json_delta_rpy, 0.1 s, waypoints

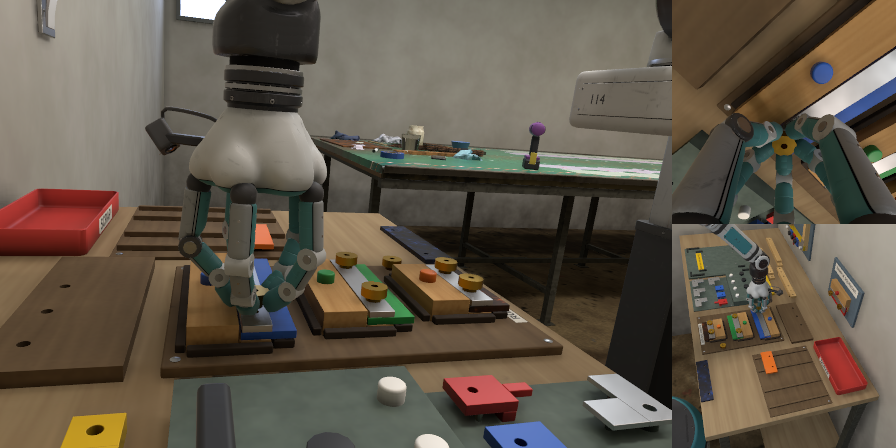R 635 148 40, 0 -1 -100, -100 0 0, 18, tips 0 -17 145, 16 -6 146, 10 14 145, -10 14 146, -16 -5 146. Base. Camera 672 543 195, -24 -94 -23, -97 23 8

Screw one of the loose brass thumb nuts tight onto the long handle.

{"arm": {"position": {"x": -0.4, "y": 0.6, "z": -2.4}, "rotation": {"roll": 0.3, "pitch": -0.2, "yaw": -0.5}, "grip": 0.02, "thumb": {"thumb_x": 0.0, "thumb_y": 10.8, "thumb_z": -5.8}, "index": {"index_x": -16.7, "index_y": 6.0, "index_z": -9.8}, "middle": {"middle_x": -9.7, "middle_y": -11.8, "middle_z": -8.7}, "ring": {"ring_x": 11.8, "ring_y": -12.2, "ring_z": -9.1}, "little": {"little_x": 15.9, "little_y": 3.1, "little_z": -9.0}}, "base": {"forward": 0.0, "left": 0.2, "turn_left": 0.0}}
